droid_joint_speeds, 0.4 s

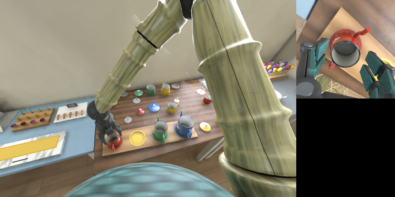R joints 128 -7 55 122 -68 -41 74, 427 192 901, 0 0 -100, 55 -84 0, 74. Torso joints 639. Base. Camera 131 -3 1489, 70 -2 -71, -3 -100 0

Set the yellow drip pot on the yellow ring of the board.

[-0.01, 0.21, -0.09, -0.01, 0.04, -0.06, -0.18, 0.00, -0.002, 0.000, 0.000, 0.000]
